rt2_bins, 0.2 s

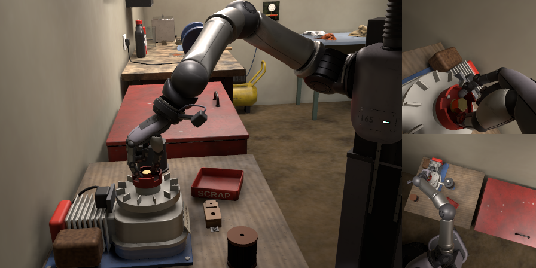R 620 -271 159, 0 0 -100, 83 -56 0, 8, tips 4 25 104, 22 53 105, 6 38 59, -8 35 51. Base. Camera 1072 286 502, -70 -63 -35, -66 75 -3

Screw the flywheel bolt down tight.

0 128 128 128 128 128 128 255 131 133 127 126 124 127 128 128 128 128 128 128 128 128 128
